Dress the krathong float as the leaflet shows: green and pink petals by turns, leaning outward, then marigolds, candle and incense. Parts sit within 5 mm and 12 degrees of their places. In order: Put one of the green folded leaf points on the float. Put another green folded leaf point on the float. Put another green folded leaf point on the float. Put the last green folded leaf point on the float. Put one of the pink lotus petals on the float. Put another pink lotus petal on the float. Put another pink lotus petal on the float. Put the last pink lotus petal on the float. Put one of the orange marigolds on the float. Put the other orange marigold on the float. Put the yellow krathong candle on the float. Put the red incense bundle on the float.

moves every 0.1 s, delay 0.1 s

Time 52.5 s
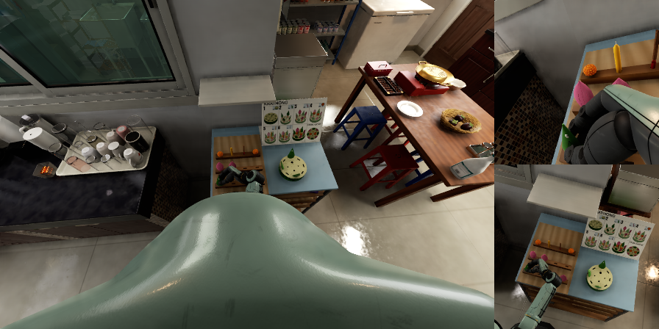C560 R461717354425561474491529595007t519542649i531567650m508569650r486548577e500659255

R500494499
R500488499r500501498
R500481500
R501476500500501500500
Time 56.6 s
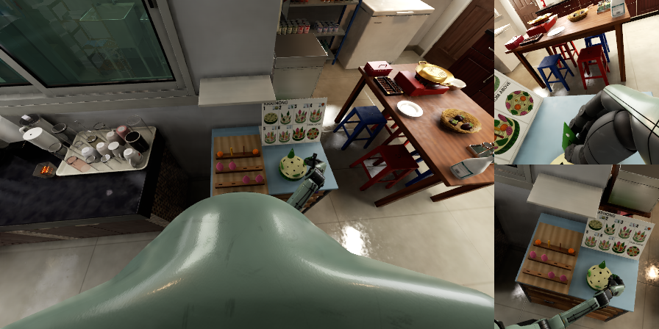C560 R592707382474561575595529509005t519543649i531567650m508568650r486550572e520654271

Rr500501497
R500500500r500501497
R501502500
R502504499
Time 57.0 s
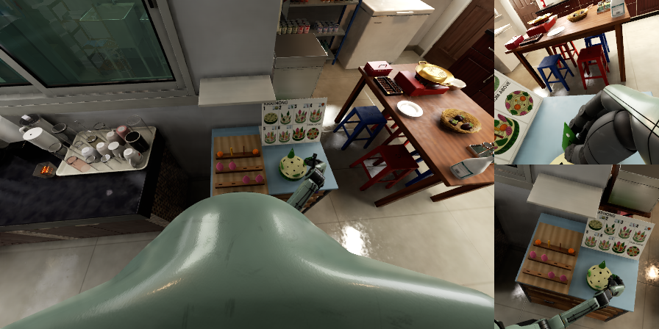C560 R593707382474561575595529509005t519543649i531567650m508568650r486551568e521654271

R501505499
R500505499
R500506500
R500506500
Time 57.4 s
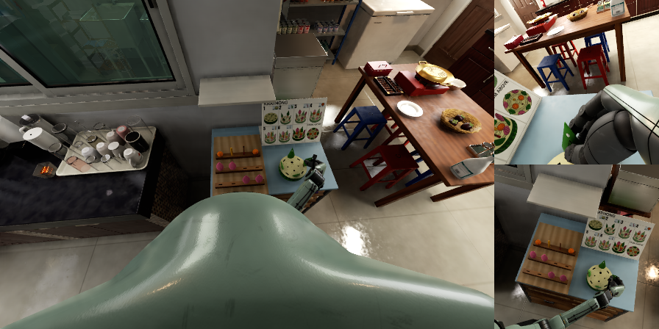C560 R593709382474561575595529509005t519543649i531567650m508568650r486551568e521654271

R500505500
R500505500
R500506500
R500506500
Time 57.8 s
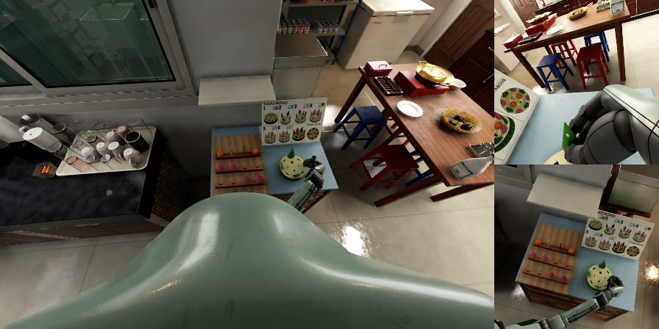C560 R593712382474561575595529509005t519543649i531567650m508568650r486551568e521654272

R500505500
R500505500
R500505500
R500504500
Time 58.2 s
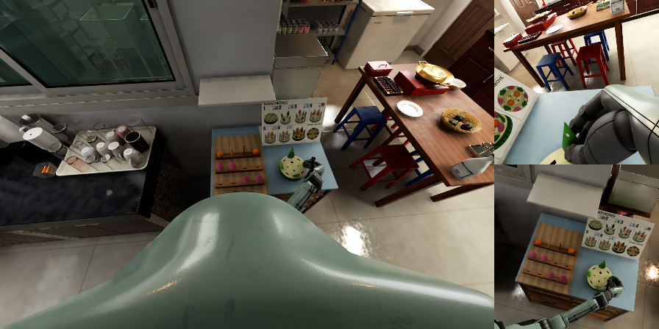C560 R593715382474561575595529509005t519543649i531567650m508568650r486551568e522654272

hold
hold
Rt500512497i498494498m500495498
Rt500503499i500498499m500498499
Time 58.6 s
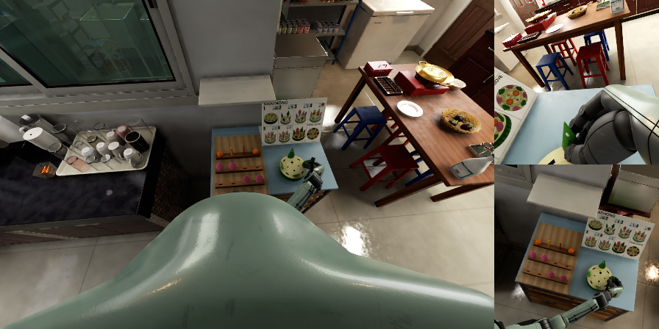C560 R593715382474561575595529509006t520543649i531567650m508568650r486551568e522654272

Rt500499500i500501500m500501500
hold
Ri500501500m500501500
Rt500500499i500501500m500501500
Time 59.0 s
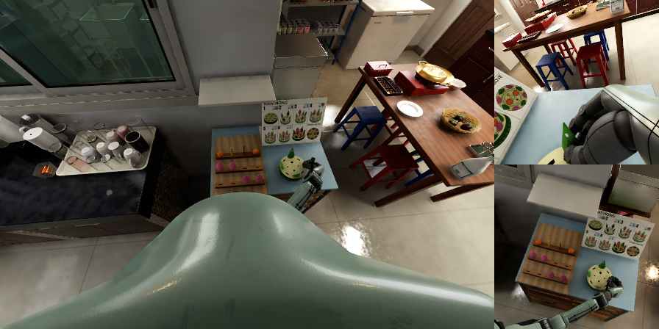C560 R593715382474561575595529509009t520541649i531568650m508569650r486551568e522654272

Rt500497500i500504500m500504500
Rt500493500i500508500m500508500r500499504
Ri500507500r500499506
Rt500497500m500504500r500499506
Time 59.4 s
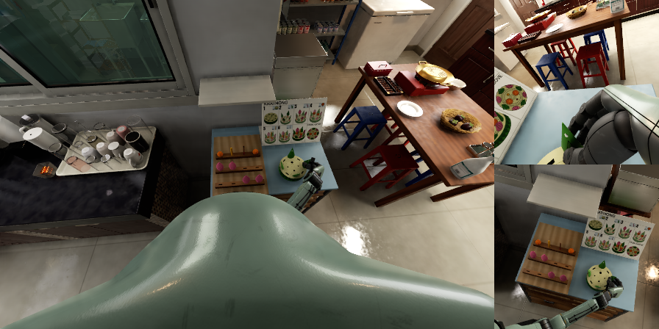C560 R593715382474561575595529509021t520535649i531575650m508576650r486550571e522654272

Rt500501500r500499506
Rr500499506
R500498500r500498505
R502493501r500499503
